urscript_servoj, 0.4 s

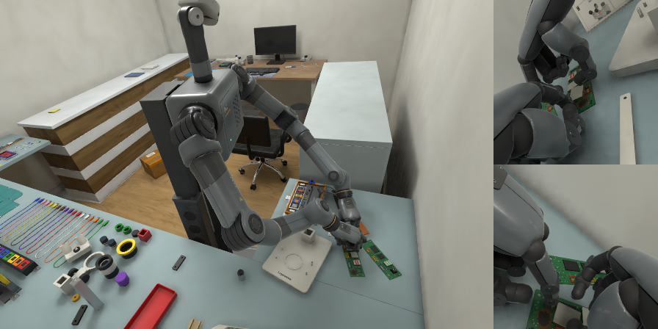R joints 31 40 -79 85 -9 -54 104, 546 -137 18, 12 0 -99, 98 -16 12, 11, tips 17 28 107, 26 66 109, 6 44 75, -13 40 66. L joints 41 20 -68 61 96 -24 -56, 545 -46 -6, 7 -22 -97, -31 92 -23, 0, tips 35 -77 94, 30 -110 121, 6 -40 64, -13 -37 59. Torso joints 791. Base. Camera 386 -788 877, -24 78 -58, 97 20 -12
servoj([0.5389, 0.7054, -1.3837, 1.4874, -0.1489, -0.9362, 1.8086]) # right
rq_move(227) # right
set_thumb([0.017, 0.028, 0.107]) # right
set_index([0.026, 0.066, 0.109]) # right
set_middle([0.006, 0.044, 0.075]) # right
set_ring([-0.013, 0.040, 0.066]) # right
servoj([0.7179, 0.3546, -1.1942, 1.0660, 1.6668, -0.4238, -0.9765]) # left
rq_move(255) # left
set_thumb([0.035, -0.077, 0.094]) # left
set_index([0.030, -0.110, 0.121]) # left
set_middle([0.006, -0.040, 0.064]) # left
set_ring([-0.013, -0.037, 0.059]) # left
set_torso([0.791])
set_base([0.000, 0.000, 0.0000])

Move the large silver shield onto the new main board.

servoj([0.5445, 0.6960, -1.3838, 1.4666, -0.1406, -0.9246, 1.8043]) # right
rq_move(226) # right
set_thumb([0.018, 0.027, 0.108]) # right
set_middle([0.006, 0.044, 0.074]) # right
servoj([0.7450, 0.3095, -1.2471, 0.9793, 1.6247, -0.4344, -0.9232]) # left
set_index([0.027, -0.078, 0.126]) # left
set_ring([-0.013, -0.037, 0.060]) # left
set_torso([0.790])
set_base([0.000, 0.000, 0.0004])
